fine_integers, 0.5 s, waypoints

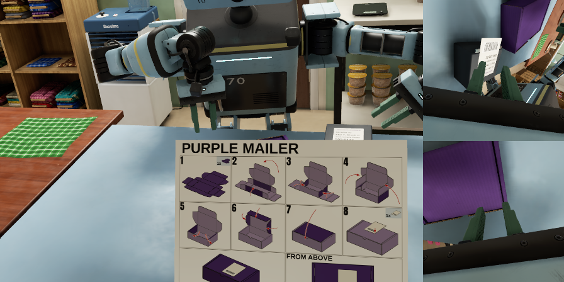R 557 -91 164, -1 -1 -100, 24 -97 1, 31. L 540 338 150, -15 -75 -64, -13 -63 77, 27. Base. Camera 1635 68 695, -88 -12 -47, -8 99 -10
55690,-9114,16358,31097,3841,-98,3074,53961,33818,14961,22590,-2325,-1065,2727,0,0,0

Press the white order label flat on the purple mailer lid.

55687,-9120,16341,31130,3832,-66,3074,55500,29730,7961,18818,-1940,-1364,2727,13,-4,1
